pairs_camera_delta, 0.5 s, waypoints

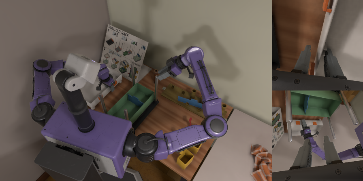R 128 -81 1127, -66 40 64, -19 73 -66, 30. L -178 -16 1495, 15 51 85, -80 -43 41, 32. Base. Camera 1186, -5 -63 -77

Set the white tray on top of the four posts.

R: position x=+0 y=+0 z=+0 | L: position x=+0 y=+1 z=+1 rotation rx=+0.1 ry=+0.1 rz=-0.1 grip=-32 | base forward=+0 left=+0 turn_left=+0.0
